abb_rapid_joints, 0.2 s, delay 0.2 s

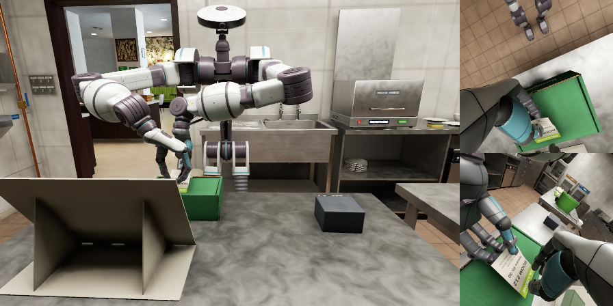R joints 89 48 -90 98 107 -56 -52, 648 -124 150, 4 -2 -100, -3 100 -2, 20, tips 21 38 153, 30 79 155, 6 79 155. L joints 93 14 -103 116 51 -85 -61, 556 -114 142, 87 11 -47, 45 20 87, 8, tips 21 -43 153, 29 -69 155, 6 -74 153. Torso joints 549. Base. Camera 1434 117 453, -96 -6 -27, -6 100 -1
T_ROB_R: MoveAbsJ [89.1,48.4,-89.7,97.9,106.9,-56.2,-52.3], vmax, fine, tool0;
T_ROB_R: g_MoveTo 20.3;
T_ROB_R: Set_thumb [21.5,37.9,153.1];
T_ROB_R: Set_index [29.8,78.6,154.9];
T_ROB_R: Set_middle [6.3,78.5,154.7];
T_ROB_L: MoveAbsJ [93.2,14.0,-103.3,115.5,50.9,-84.8,-60.5], vmax, fine, tool0;
T_ROB_L: g_MoveTo 8.4;
T_ROB_L: Set_thumb [21.0,-43.0,152.9];
T_ROB_L: Set_index [29.4,-69.3,154.7];
T_ROB_L: Set_middle [5.9,-74.3,152.9];
Set_torso [549.4];
Set_base [0.0,0.0,0.0];

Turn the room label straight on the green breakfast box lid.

T_ROB_R: MoveAbsJ [89.0,48.4,-89.6,97.9,107.0,-56.2,-52.3], vmax, fine, tool0;
T_ROB_R: g_MoveTo 20.0;
T_ROB_R: Set_thumb [21.4,37.3,153.2];
T_ROB_R: Set_index [29.8,78.3,154.4];
T_ROB_R: Set_middle [6.3,78.1,154.3];
T_ROB_L: MoveAbsJ [92.8,12.8,-103.3,114.7,50.8,-86.1,-58.6], vmax, fine, tool0;
T_ROB_L: g_MoveTo 8.6;
T_ROB_L: Set_thumb [21.1,-42.8,152.9];
T_ROB_L: Set_index [29.4,-70.3,155.7];
T_ROB_L: Set_middle [5.8,-74.2,153.0];
Set_base [0.0,-0.1,0.0];
